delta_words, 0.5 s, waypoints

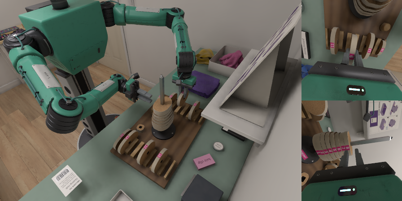R -47 550 598, 82 6 -57, 5 -100 -3, 21. L 128 624 694, 0 100 -2, -82 1 57, 15. Base. Camera 776, -5 69 73, 100 7 0

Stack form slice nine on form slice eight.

R left 67 down 13 near 78 tipaway 19 tipleft 27 open 3 L left 18 up 128 near 3 tipnear 17 tipright 25 close 7 B500500500
